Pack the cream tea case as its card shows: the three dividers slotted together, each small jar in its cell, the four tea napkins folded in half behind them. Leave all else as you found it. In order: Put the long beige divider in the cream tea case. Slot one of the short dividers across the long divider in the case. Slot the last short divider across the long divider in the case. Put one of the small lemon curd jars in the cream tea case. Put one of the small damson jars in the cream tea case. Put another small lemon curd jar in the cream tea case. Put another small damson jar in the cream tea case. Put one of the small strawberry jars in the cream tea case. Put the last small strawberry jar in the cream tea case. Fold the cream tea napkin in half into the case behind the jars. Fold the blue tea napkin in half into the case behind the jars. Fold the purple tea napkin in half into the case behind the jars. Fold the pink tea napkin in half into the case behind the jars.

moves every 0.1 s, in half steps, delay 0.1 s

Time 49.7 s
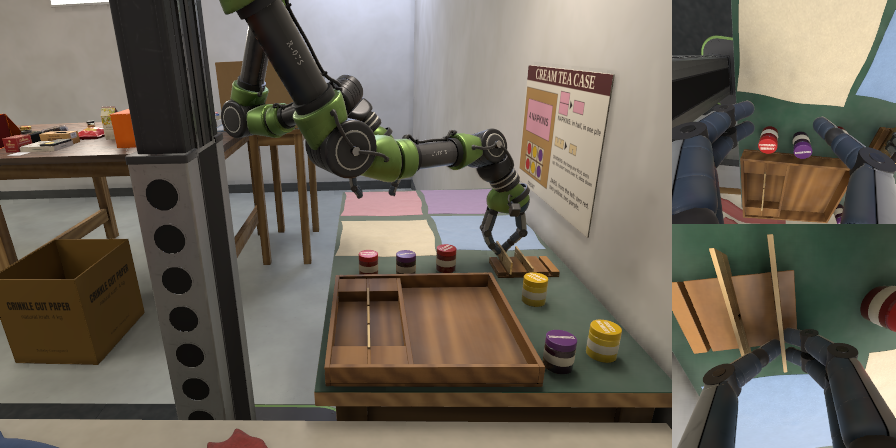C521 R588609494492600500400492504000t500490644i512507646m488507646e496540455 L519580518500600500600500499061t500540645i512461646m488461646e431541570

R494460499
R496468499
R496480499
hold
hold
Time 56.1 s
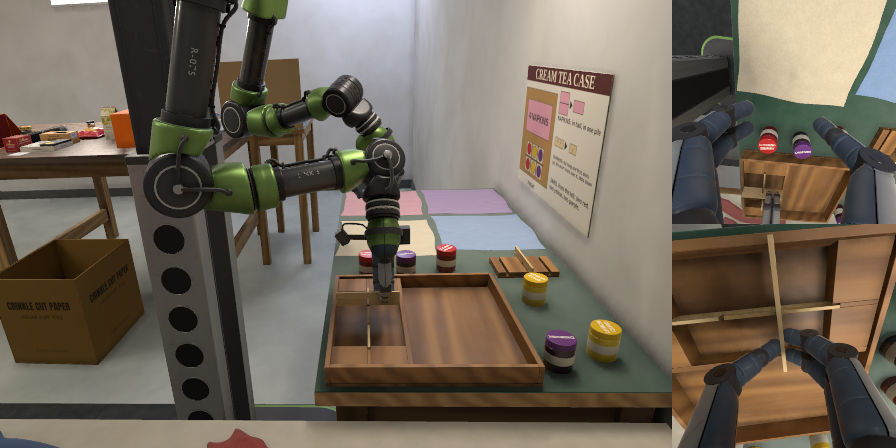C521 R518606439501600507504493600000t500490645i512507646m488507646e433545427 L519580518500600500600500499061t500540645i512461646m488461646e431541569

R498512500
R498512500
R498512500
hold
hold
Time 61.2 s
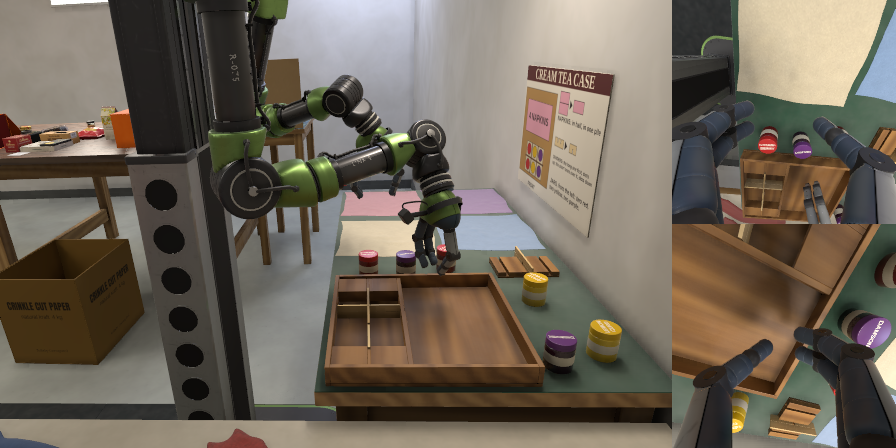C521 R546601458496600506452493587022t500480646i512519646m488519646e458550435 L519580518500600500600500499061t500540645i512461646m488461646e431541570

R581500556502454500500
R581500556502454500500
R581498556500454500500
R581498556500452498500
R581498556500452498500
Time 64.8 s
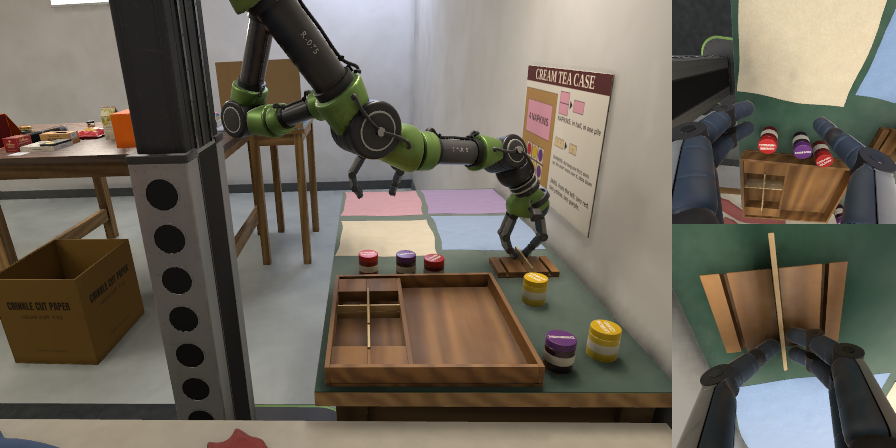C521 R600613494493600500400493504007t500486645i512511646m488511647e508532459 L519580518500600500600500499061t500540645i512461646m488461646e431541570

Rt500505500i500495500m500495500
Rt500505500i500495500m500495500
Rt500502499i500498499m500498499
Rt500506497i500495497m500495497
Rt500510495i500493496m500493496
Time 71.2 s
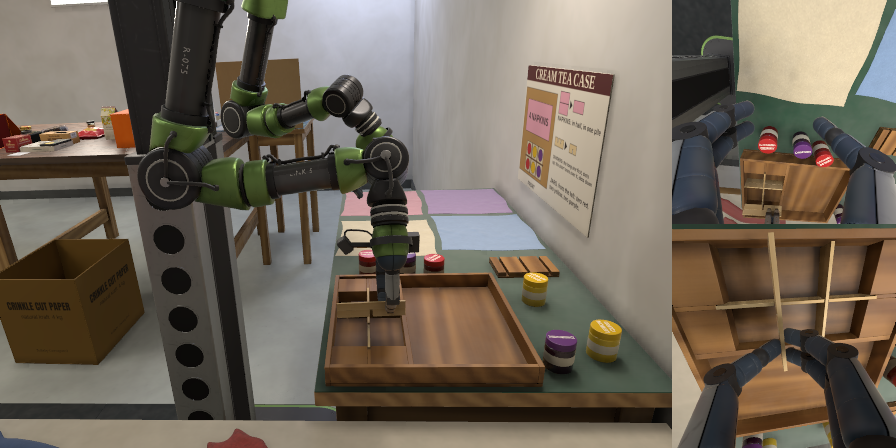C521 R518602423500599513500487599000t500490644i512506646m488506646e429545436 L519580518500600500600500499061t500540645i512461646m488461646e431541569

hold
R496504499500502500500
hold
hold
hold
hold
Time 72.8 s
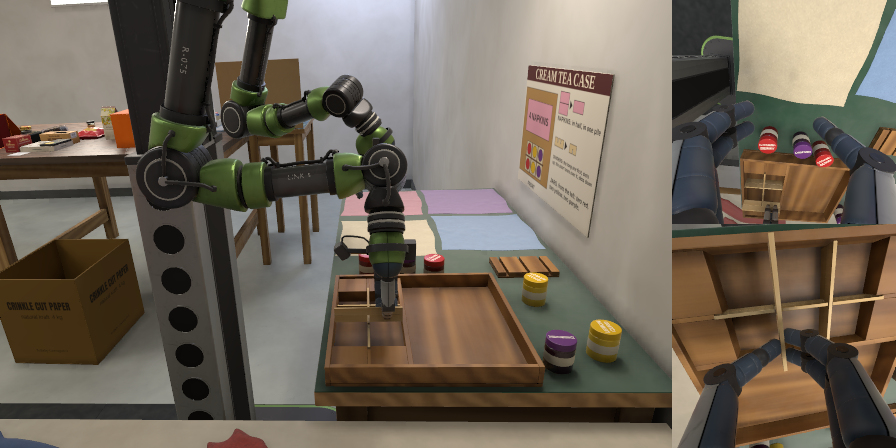C521 R517605423501599514504486599000t500490644i512506646m488506646e429545436 L519580518500600500600500499061t500540645i512461646m488461646e431541569

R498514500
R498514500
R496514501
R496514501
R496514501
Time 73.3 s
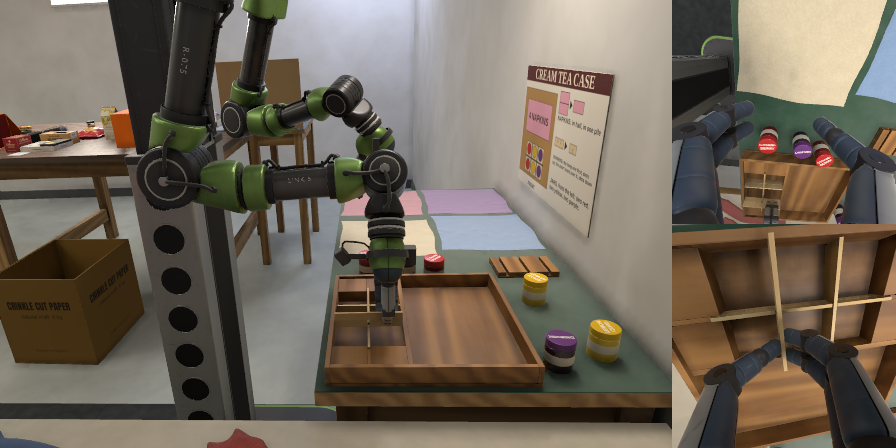C521 R517607423501599514504486599000t500490644i512506646m488506646e429545436 L519580518500600500600500499061t500540645i512461646m488461646e431541569

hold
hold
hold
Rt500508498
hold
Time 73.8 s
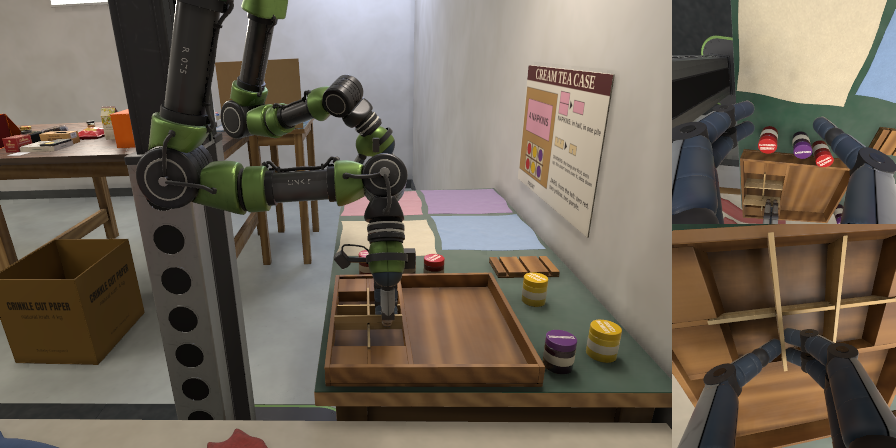C521 R517608423501599514504486599000t500490644i512506646m488506646e429545436 L519580518500600500600500499061t500540645i512461646m488461646e431541569

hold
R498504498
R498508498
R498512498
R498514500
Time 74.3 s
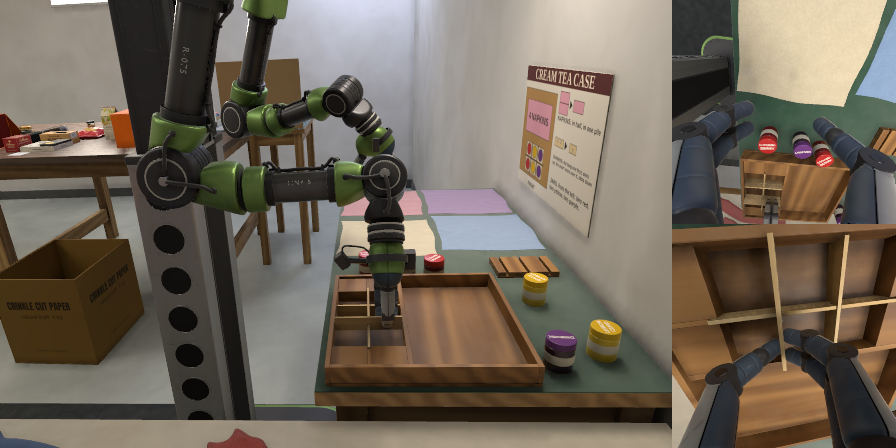C521 R517609423501599514504486599000t500490645i512506646m488506646e429545436 L519580518500600500600500499061t500540645i512461646m488461646e431541569

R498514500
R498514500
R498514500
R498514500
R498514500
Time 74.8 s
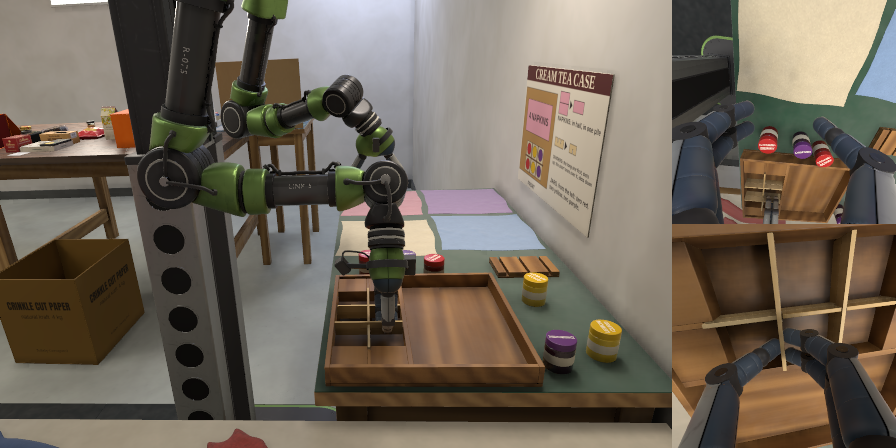C521 R517611423501599514504486599000t500490645i512506646m488506646e429545436 L519580518500600500600500499061t500540645i512461646m488461646e431541569

R498512498
R498510498
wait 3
Rt500504498i500496498m500496498
Rt500499500i500500501m500500501
Rt500498500i500501500m500501500
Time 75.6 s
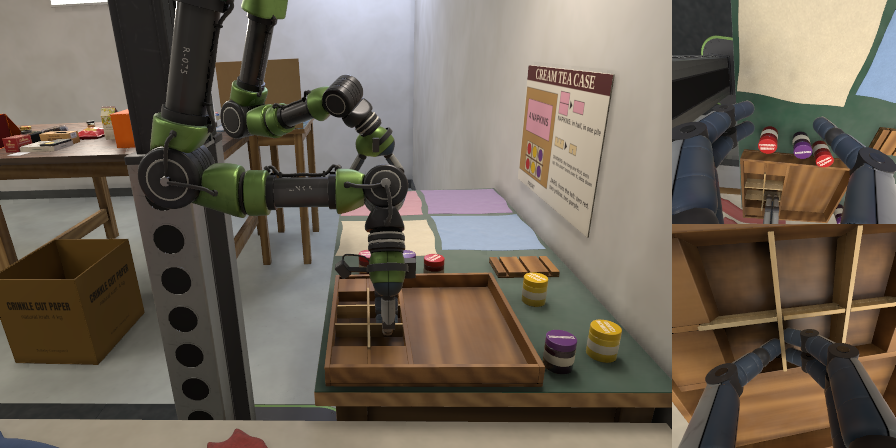C521 R517613423501599513504487599000t500490645i512507646m488507646e429545436 L519580518500600500600500499061t500540645i512461646m488461646e431541569

Rt500497500i500503500m500503500
Rt500496500i500504499m500504499
Rt500493500i500509500m500509500
Rt500493500i500509500m500509500
Ri500507501m500507501
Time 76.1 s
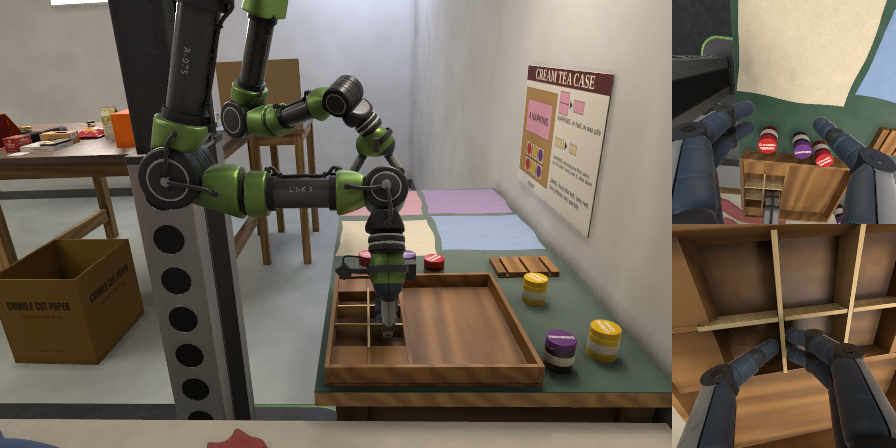C521 R517613423501599514504486599009t500485645i512512646m488511646e429545436 L520580518500600500600500499061t500540645i512461646m488461646e431541569

hold
hold
Rm500501500
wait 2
R498494500
R498484500
R496472501
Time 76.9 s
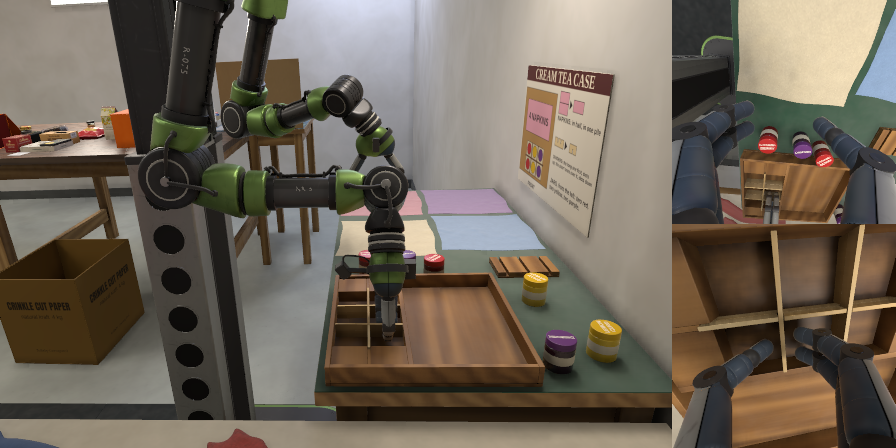C521 R518612423501599514504486599021t500480645i512518647m488519646e429545436 L519580518500600500600500499061t500540645i512461646m488461646e431541569

R496466501
R496466501
R498472500
hold
hold
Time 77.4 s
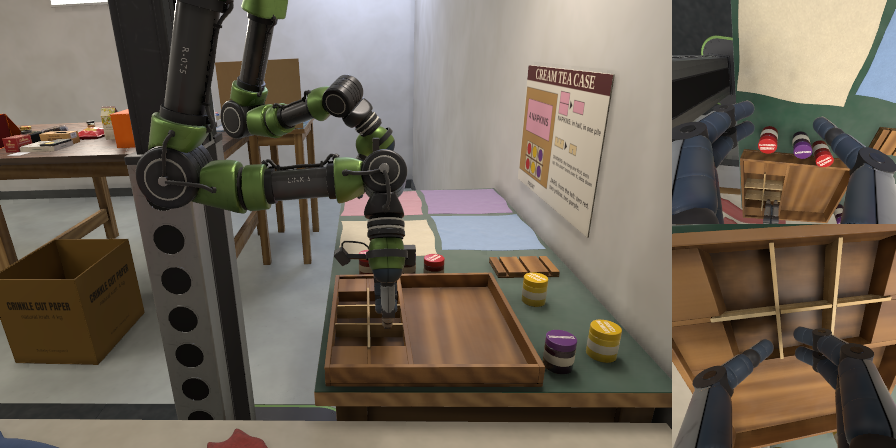C521 R517606423501599513504486599021t500480645i512518647m488519646e429544436 L519580518500600500600500499061t500540645i512461646m488461646e431541569

hold
hold
R502496502500496500500t500496500i500505500m500505500
R509490502498494498500t500487500i500513500m500513500
R518480506496488499500t500483500i500518500m500518500
R526474509494482499500t500486500m500514500
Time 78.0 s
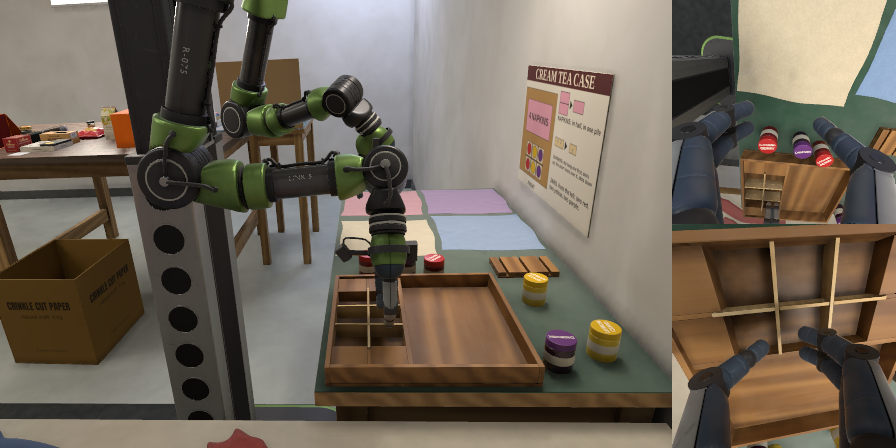C521 R519604423501599513501487599042t500469646i512529647m488529647e430545436 L519580518500600500600500499061t500540645i512461646m488461646e431541569

R540470514494476499500
R555468519494470499500
R573474527494466499500
R589482534494464499500
R600490540496464499500
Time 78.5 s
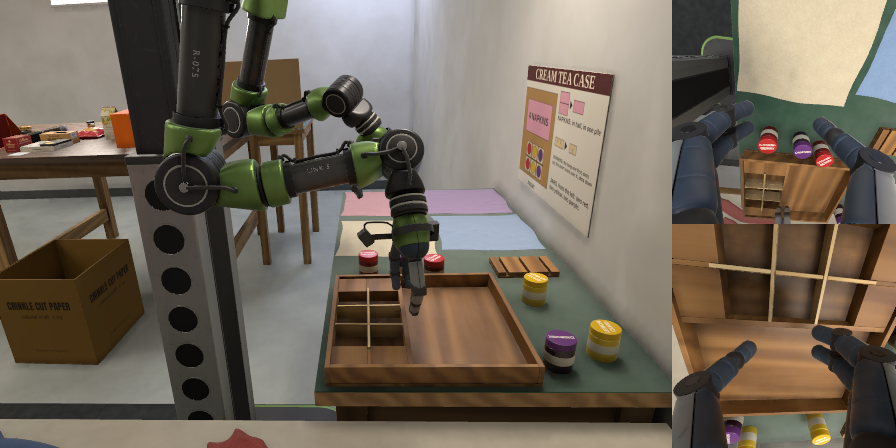C521 R529599427499600509484491598057t500462645i512537647m488537646e436547434 L519580518500600500600500499061t500540645i512461646m488461646e431541569

R607496541496464499500
R607498543497466497500
R607498543497466497500
R605498543497466497500
R605498543497464497500
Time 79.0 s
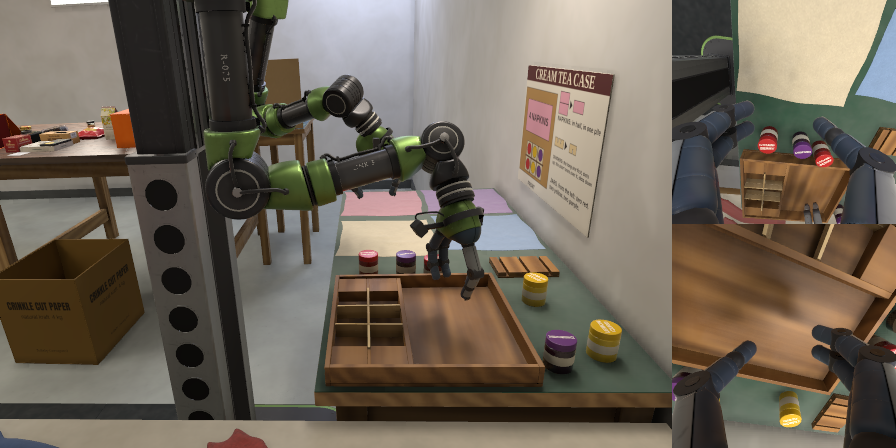C521 R550598435498600505460494592058t500462645i512537647m488537646e455549434 L520580518500600500600500499061t500540645i512461646m488461646e431541570

R607498543497464497500
R607498543497464497500
R607498543495466497500
R603500542495466497500
R598498539497468497500
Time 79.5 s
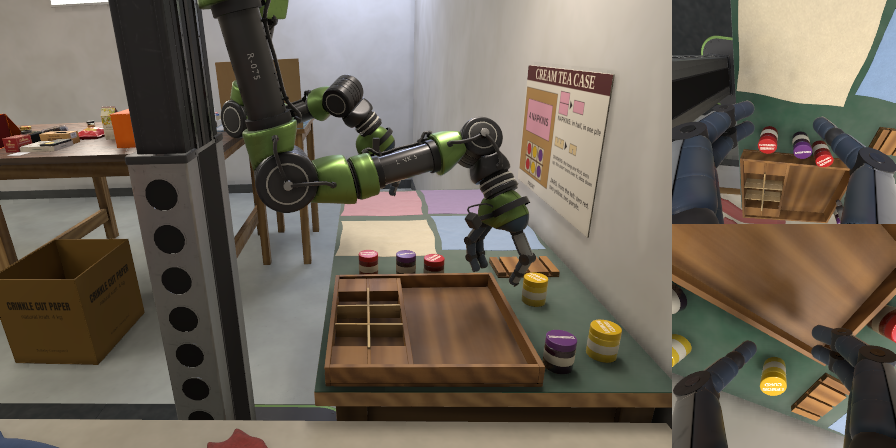C521 R572598443498600502439497579058t500462645i512537647m488537646e473548438 L520580518500600500600500499061t500540645i512461646m488461646e431541570

R589498534497470497500
R576498529499474496500
R560500524499478496500
R545500519500484498500
R532500514500490498500
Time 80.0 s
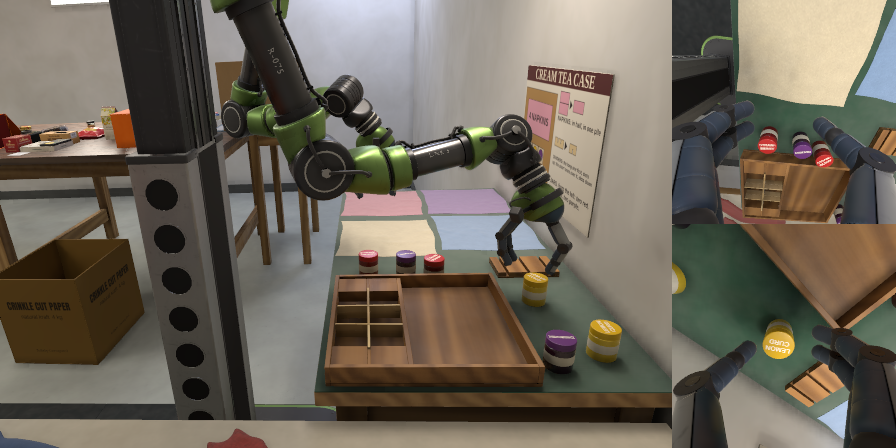C521 R589598450499600500425499566058t500462645i512537647m488537646e489544442 L520580518500600500600500499061t500540645i512461646m488461646e431541570

R518500508500494498500
hold
hold
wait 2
R498508498
R498516498
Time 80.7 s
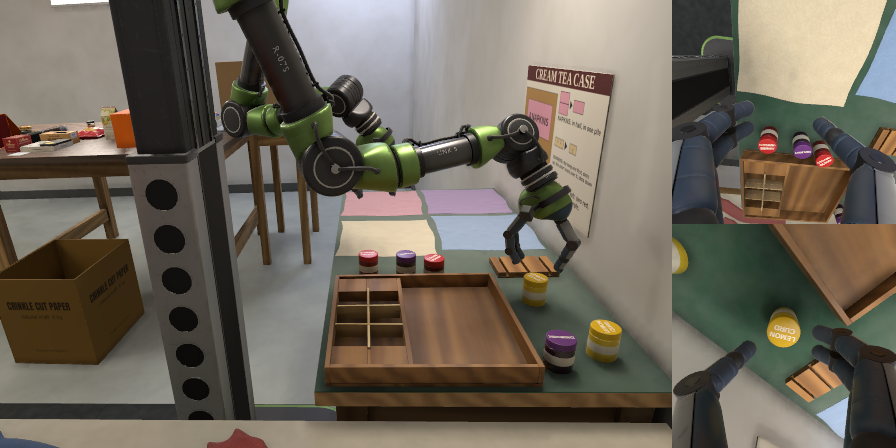C521 R592597451500600500423500564058t500462645i512537647m488537646e491544443 L519580518500600500600500499061t500540645i512461646m488461646e431541570

R498528498
R498534498
R498540498
R498540498
R498536498
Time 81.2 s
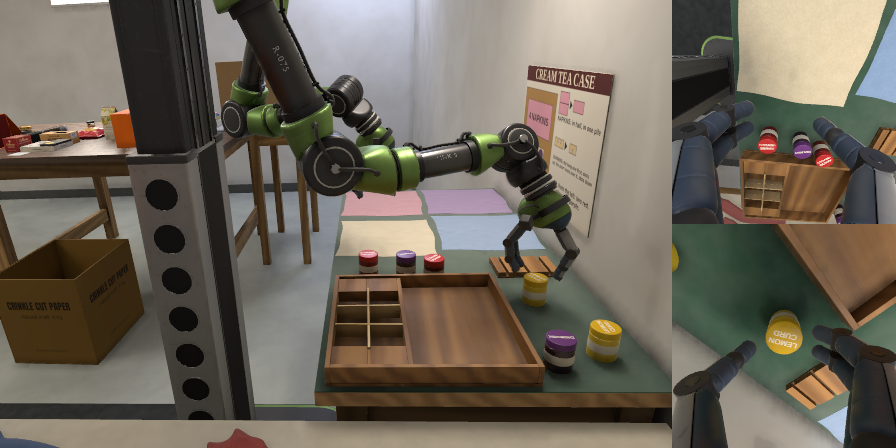C521 R592602451500600500423500564058t500462645i512537647m488537646e492543443 L519580518500600500600500499061t500540645i512461646m488461646e431541570

R498530498
hold
hold
hold
hold
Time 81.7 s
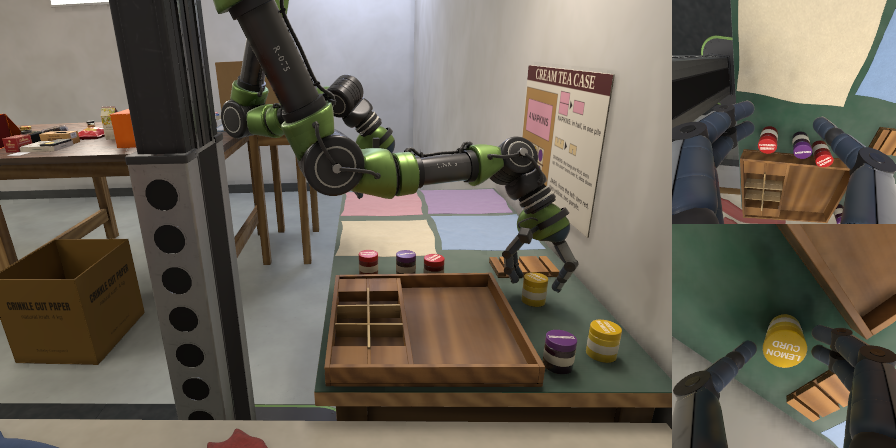C521 R592608451500600500423500564058t500462645i512537647m488537646e492543443 L520580518500600500600500499061t500540645i512461646m488461646e431541570

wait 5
Rt500505500i500495500m500495500
hold
Rt500505500i500495500m500495500
Rt500505500i500495500m500495500
Rt500505500i500495500m500495500
Rt500505500i500495500m500495500
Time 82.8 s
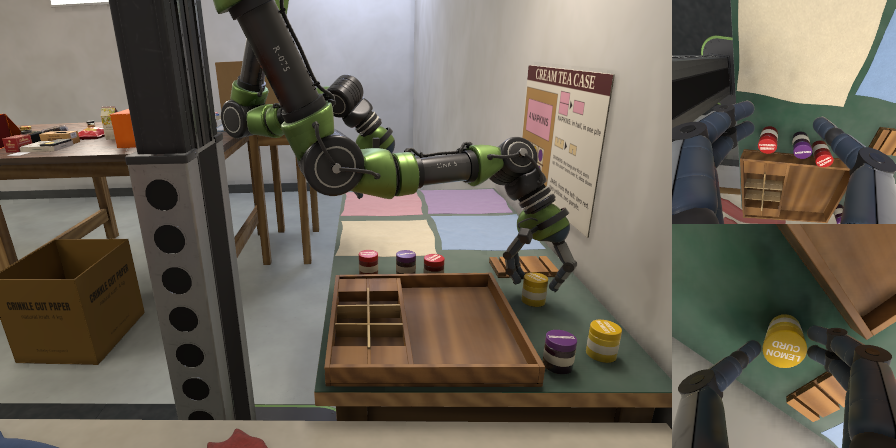C521 R592608451500600500423500564045t500468646i512531647m488531647e492543443 L519580518500600500600500499061t500540645i512461646m488461646e431541570

Rt500505500i500495500m500495500
Rt500502500i500495500m500495500
Rt500501500i500499500m500499500
Rt500506498i500496499m500496499
Rt500511497i500493498m500493498
Rt500514496i500490497m500490497
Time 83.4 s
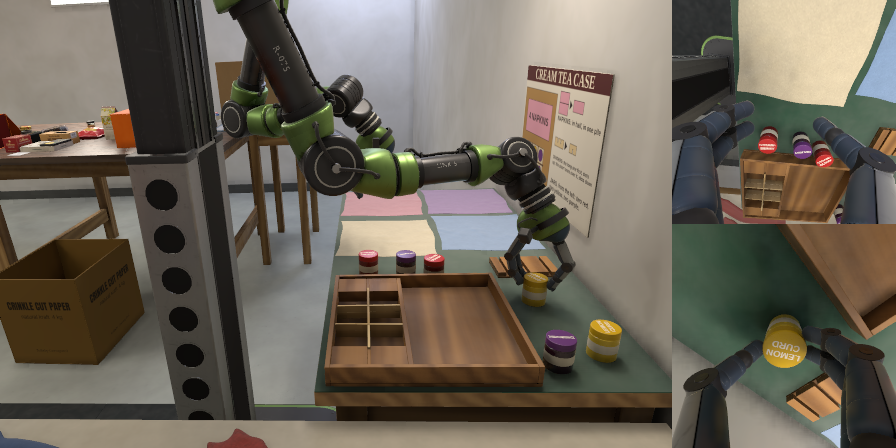C521 R592608451500600500423500564038t500472645i512527647m488527647e492543443 L519580518500600500600500499061t500540645i512461646m488461646e431541570

hold
Rt500513496i500489497m500490497
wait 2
R496490499
R496478499
R498462498
R498448498
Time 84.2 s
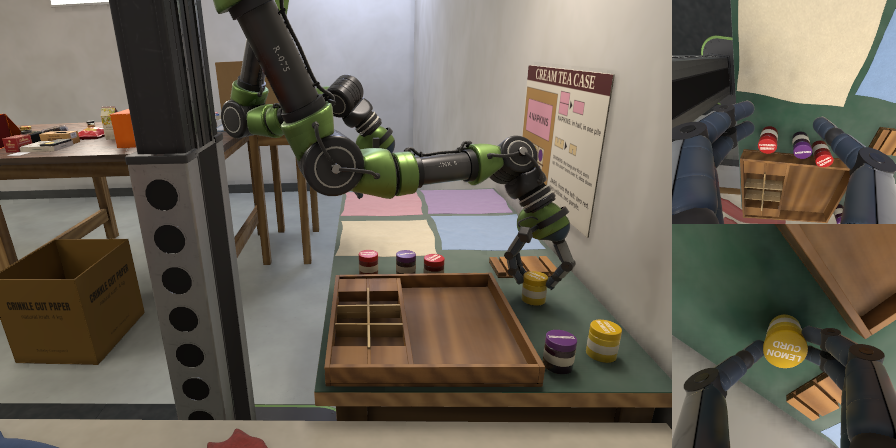C521 R592607451500600500423500564036t500473645i512526647m488526646e492543443 L520580518500600500600500499061t500540645i512461646m488461646e431541570

R496434499
R491430498
R474436493
R452448488
R424468481
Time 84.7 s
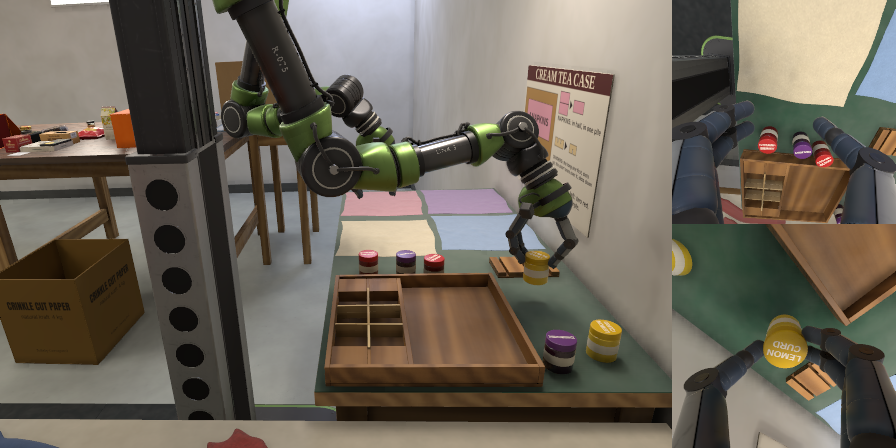C521 R591595451501600500423500564036t500473645i512526647m488526646e490544442 L520580518500600500600500499061t500540645i512461646m488461646e431541570

R405484475
R387494471
R381498468
R378500466
R378502466
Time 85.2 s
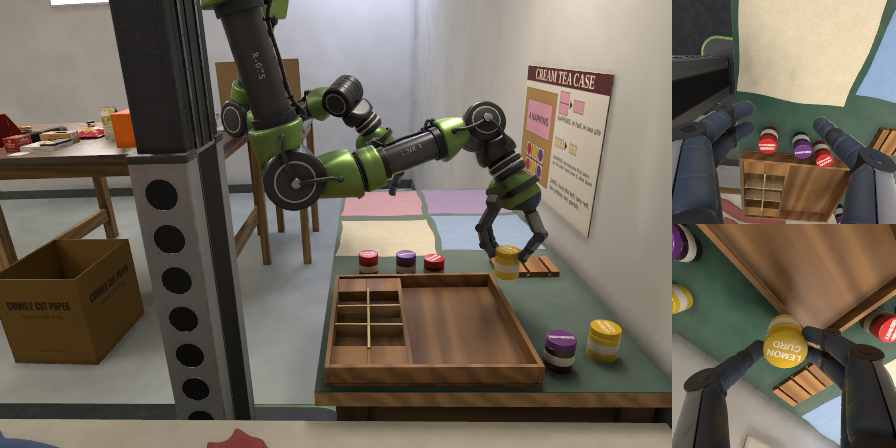C521 R574591446501600500423500564036t500473645i512526647m488526646e473548438 L519580518500600500600500499061t500540645i512461646m488461646e431541570

R376502467
R377502469
R377502469
R377502469
R377502469
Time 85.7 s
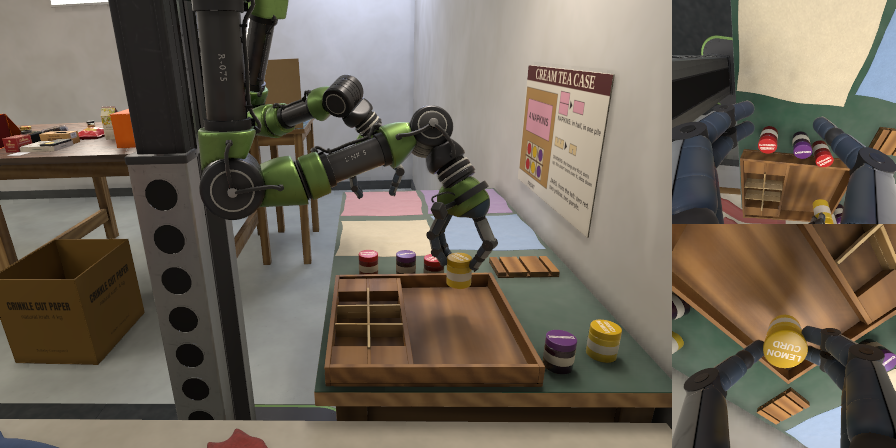C521 R550591439501600500423500564036t500473645i512526647m488526646e450549433 L519580518500600500600500499061t500540645i512461646m488461646e431541570

R379500468
R387500471
R398502473
R413508477
R431514482
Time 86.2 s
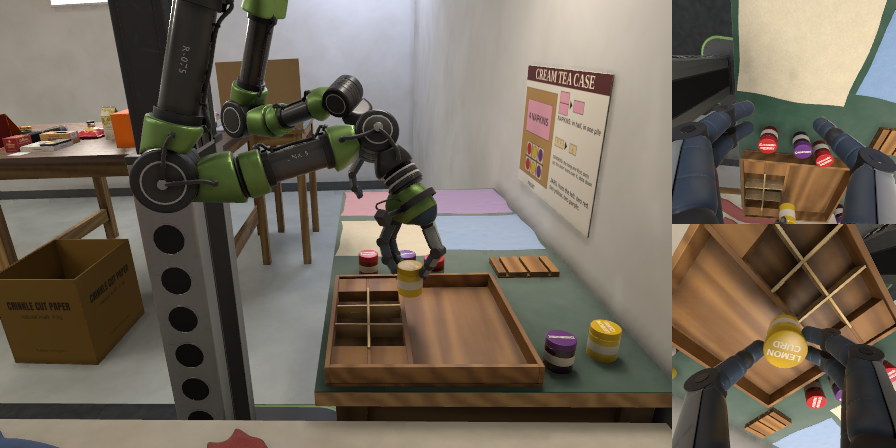C521 R527591433501600500423500564036t500473645i512526647m488526646e426543429 L519580518500600500600500499061t500540645i512461646m488461646e431541569

R453524490
R470534494
R485538497
R491534498
R496522499
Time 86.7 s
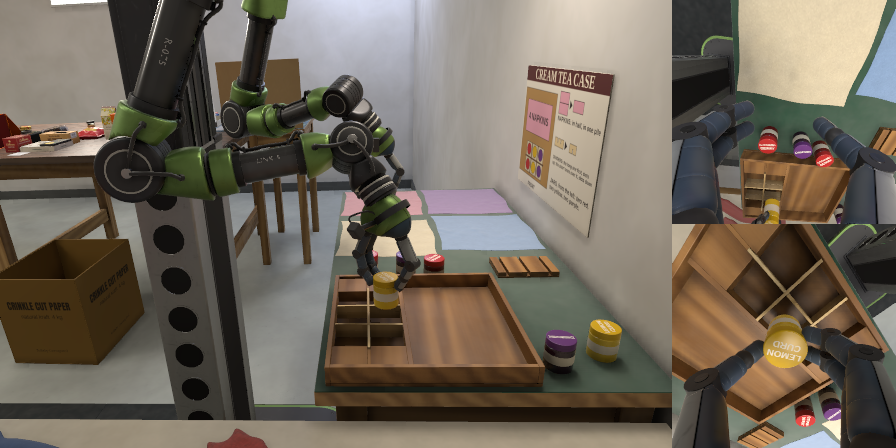C521 R518595431500600500423500564036t500473645i512526647m488526646e416539428 L519580518500600500600500499061t500540645i512461646m488461646e431541569

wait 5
R498502502
hold
hold
hold
R498510500
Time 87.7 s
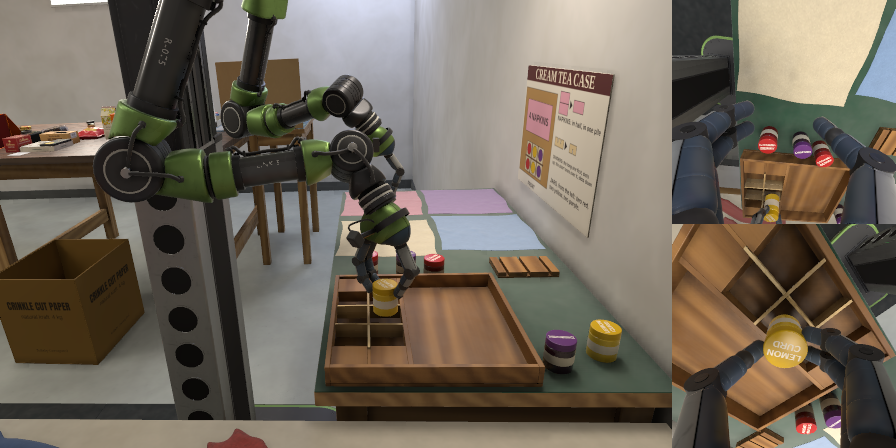C521 R518598431500600500423500564036t500473645i512526647m488526646e416539428 L519580518500600500600500499061t500540645i512461646m488461646e431541569

R498518500
R498526500
R496530501
R498530500
R496532501
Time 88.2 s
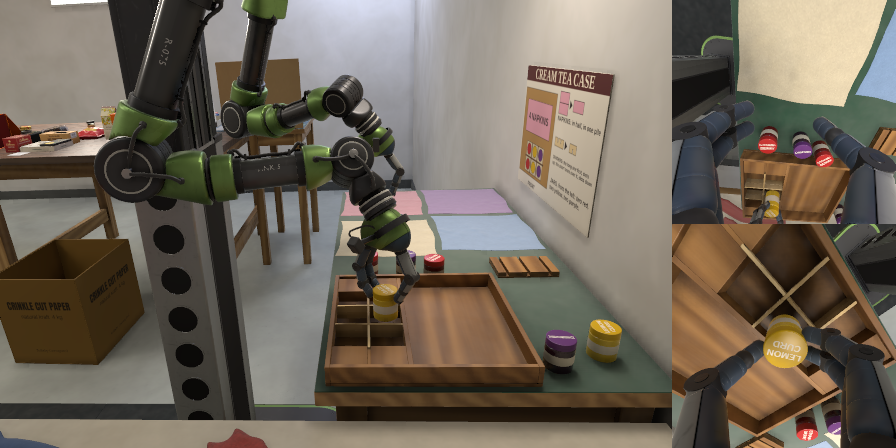C521 R518601431500600500423500564036t500473645i512526647m488526646e416539428 L519580518500600500600500499061t500540645i512461646m488461646e431541569

R498530500
R496526501
R498518500
hold
hold
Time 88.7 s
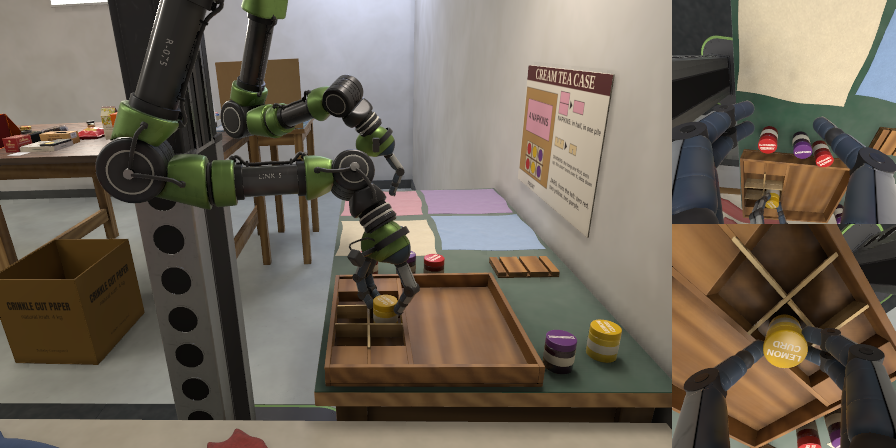C521 R518606431500600500423500564036t500473645i512526647m488526646e417539428 L519580518500600500600500499061t500540645i512461646m488461646e431541569

R496504501
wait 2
Rt500506499i500494499m500495499
Rt500501500i500500501m500500501
Rt500499500i500502500m500502500
Rt500498500i500503500m500503500
Rt500497500i500504500m500504500
Rt500495500i500505500m500505500
Rt500495500
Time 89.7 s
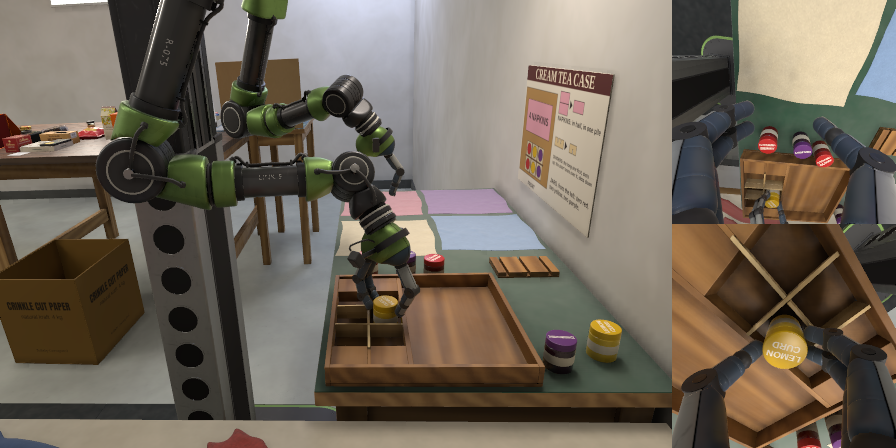C521 R518607431500600500423500564042t500470645i512529647m488529646e417539428 L519580518500600500600500499061t500540645i512461646m488461646e431541569

hold
hold
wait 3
R498494500t500498500i500502500m500502500
R498484500
R498468500
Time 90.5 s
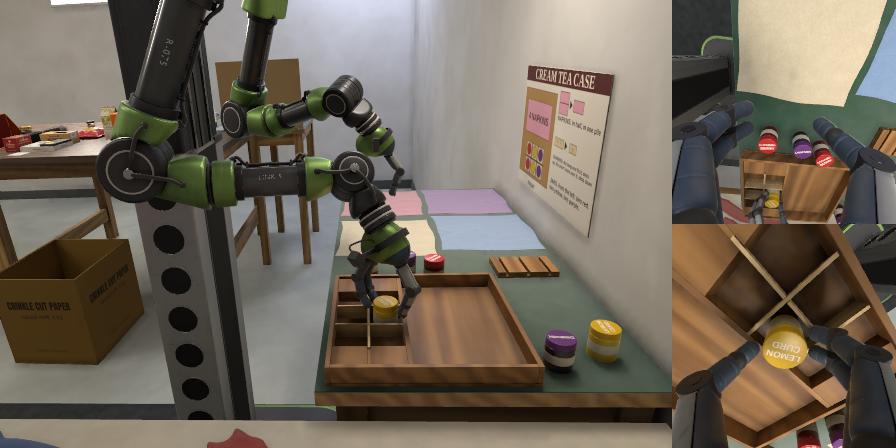C521 R518606431500600500423500564052t500465645i512534647m488534647e417539428 L519580518500600500600500499061t500540645i512461646m488461646e431541569

R500456500
R509450496
R524452489
R549466479
R569482469
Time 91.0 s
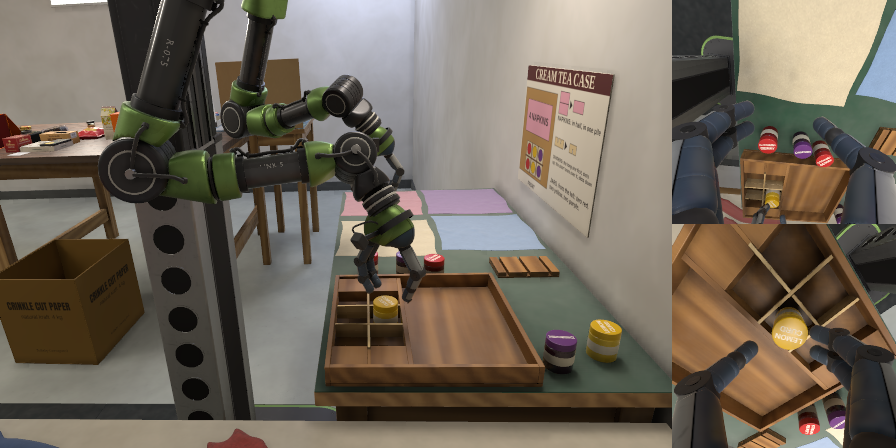C521 R520598430500600500423500564054t500464645i512535647m488535646e417540429 L519580518500600500600500499061t500540645i512461646m488461646e431541569

R588494461
R597500455
R600502452
R602502452
R602502452
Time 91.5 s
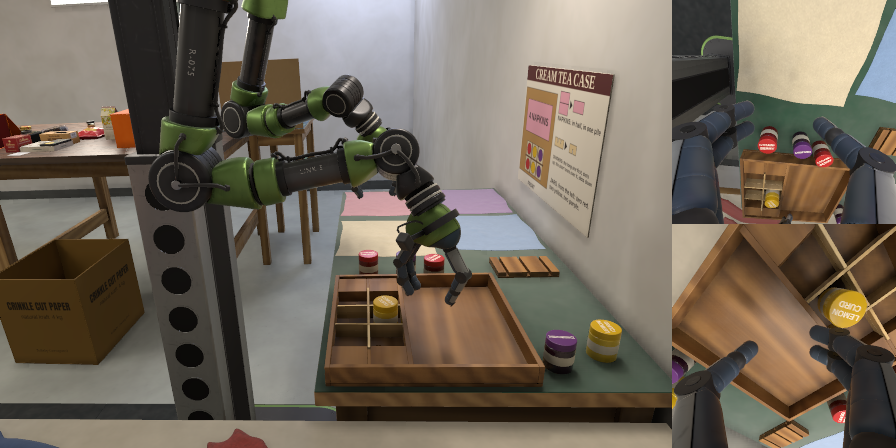C521 R538596422500600500423500564054t500464645i512535647m488535646e433546436 L520580518500600500600500499061t500540645i512461646m488461646e431541569

R602502452
R603502454
R603504454
R603502454
R601502454
